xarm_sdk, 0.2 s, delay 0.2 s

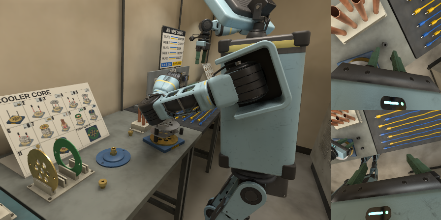R 339 -369 405, 0 0 -100, 0 -100 0, 110. L 404 -130 130, 15 -30 -94, -71 -69 11, 34. Base. Camera -26 836 493, 41 -85 -32, -89 -46 9
right.set_servo_cartesian([339.3, -368.9, 405.3, 179.9, -0.1, -0.1])
right.set_gripper_position(850)
left.set_servo_cartesian([403.7, -129.5, 130.4, 173.5, -18.8, -43.8])
left.set_gripper_position(261)
base.move(0.0, 0.0, 0.0)

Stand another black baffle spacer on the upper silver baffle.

right.set_servo_cartesian([339.2, -368.7, 405.4, 179.9, -0.1, -0.1])
left.set_servo_cartesian([403.7, -146.8, 77.7, 180.1, -19.6, -45.4])
base.move(-0.2, 0.1, 0.0)
